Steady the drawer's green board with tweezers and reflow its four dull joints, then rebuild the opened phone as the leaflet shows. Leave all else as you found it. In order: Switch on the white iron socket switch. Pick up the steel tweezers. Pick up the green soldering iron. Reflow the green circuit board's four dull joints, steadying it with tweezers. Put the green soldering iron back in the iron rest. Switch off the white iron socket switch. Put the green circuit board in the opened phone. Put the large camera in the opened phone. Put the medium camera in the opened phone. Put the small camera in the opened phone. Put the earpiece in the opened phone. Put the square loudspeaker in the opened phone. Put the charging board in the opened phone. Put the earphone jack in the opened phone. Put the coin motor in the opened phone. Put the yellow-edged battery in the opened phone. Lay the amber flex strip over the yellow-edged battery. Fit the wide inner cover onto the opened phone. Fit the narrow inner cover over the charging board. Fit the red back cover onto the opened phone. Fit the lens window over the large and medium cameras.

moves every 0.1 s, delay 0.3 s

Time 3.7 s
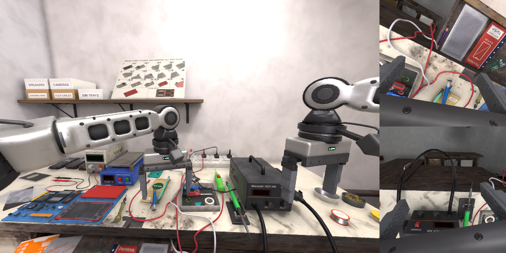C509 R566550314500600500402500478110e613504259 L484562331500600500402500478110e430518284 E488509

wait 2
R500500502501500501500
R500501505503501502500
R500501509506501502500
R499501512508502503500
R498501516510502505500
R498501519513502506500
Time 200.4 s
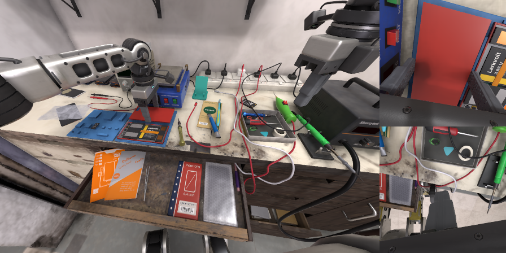C545 R564543311500600500595500531000e619509270 L463580348500600500486500401082e417527293 E492545

L495504462
L497506474e487498491
L498506487e493499495
L499503496
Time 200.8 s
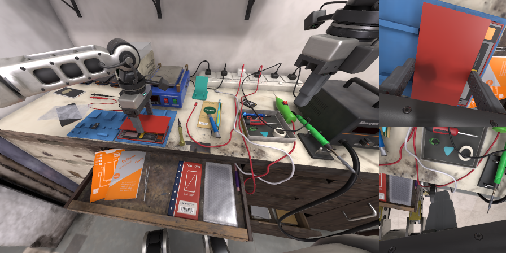C545 R564543311500600500595500531000e619509270 L461578331500600501486501401082e405526287 E492545

hold
L500501501
hold
hold
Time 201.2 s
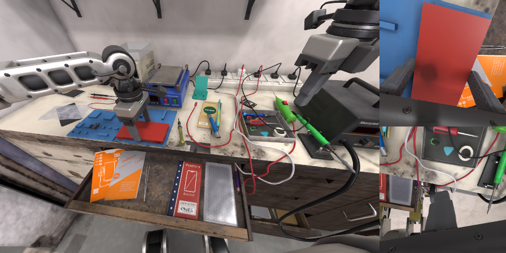C545 R564543311500600500595500531000e619509270 L460580326500600500486500401082e401526284 E492545

hold
L500501500
L500503500
L500503500
L500502500
hold
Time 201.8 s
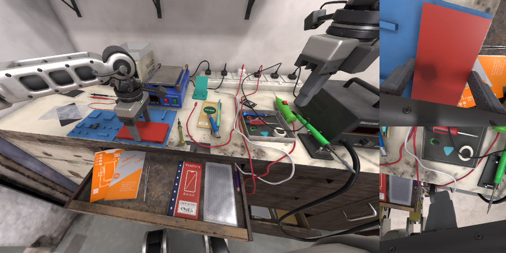C545 R564543311500600500595500531000e619509270 L460581326500600500486500401082e401526284 E492545

L500501500500500500510
L500501500500500500505
L500500500
L500497500
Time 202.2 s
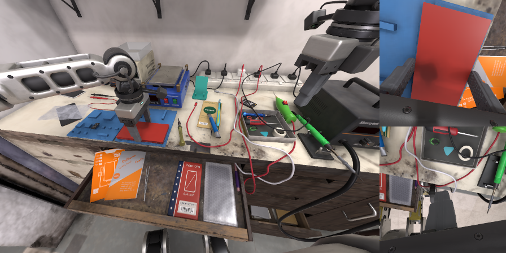C545 R564543311500600500595500531000e619509270 L460581326500600500486500401082e401526284 E492545

L499494500
L499495500
L500498500
hold
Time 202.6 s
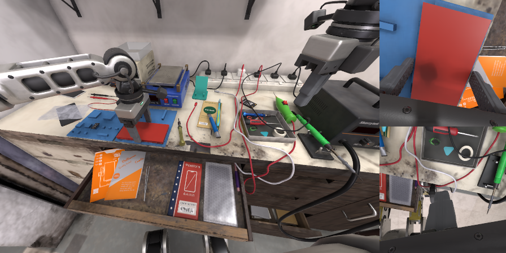C545 R564543311500600500595500531000e619509270 L460581326500600500486500401087e401526284 E492545

L500500500500500500460
L500500500500500500460
L500500500500500500476
hold
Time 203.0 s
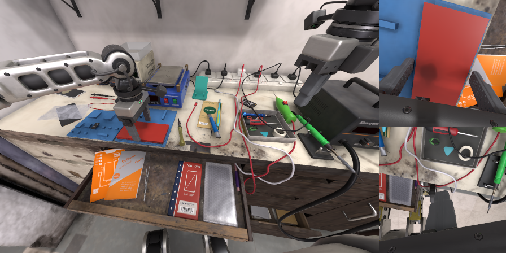C545 R564543311500600500595500531000e619509270 L460580326500600500486500401087e401526284 E492545

L500501500
L500504500
L500507500
L500509500
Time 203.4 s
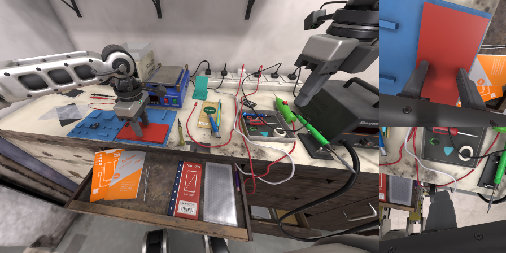C545 R564543311500600500595500531000e619509270 L460580326500600500486500401045e401526284 E492545

L500511500
L500515500
L500517500
hold
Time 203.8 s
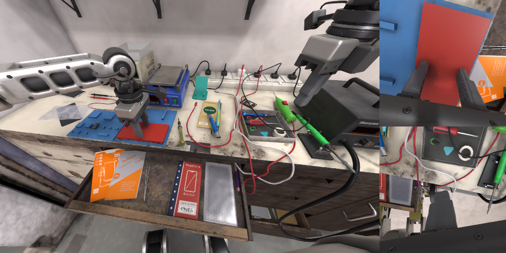C545 R564543311500600500595500531000e619509270 L460581326500600500486500401045e401527284 E492545

L500516500
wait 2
L500510500
L500504500
L500500500
